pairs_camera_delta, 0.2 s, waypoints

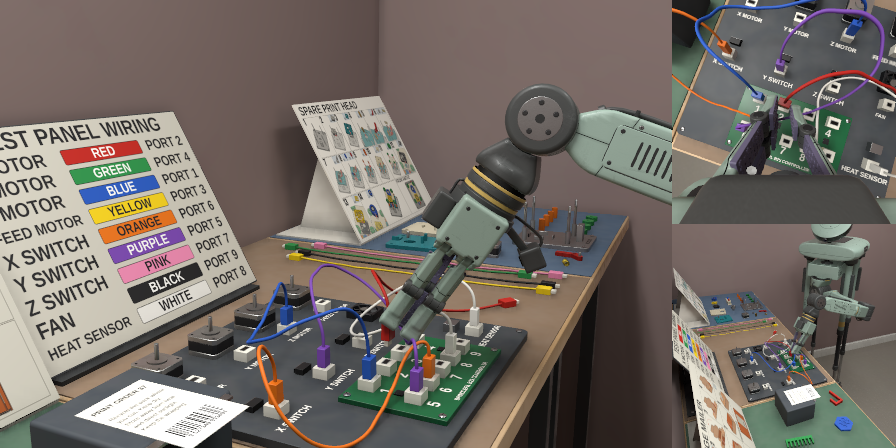R 75 98 791, -53 81 26, 14 -21 97, 15. Base. Camera 1199, 0 -98 -22

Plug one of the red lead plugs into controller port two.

position x=-1 y=+4 z=+1 rotation rx=-0.1 ry=+0.1 rz=+0.1 grip=-7 | base forward=+0 left=+0 turn_left=+0.0
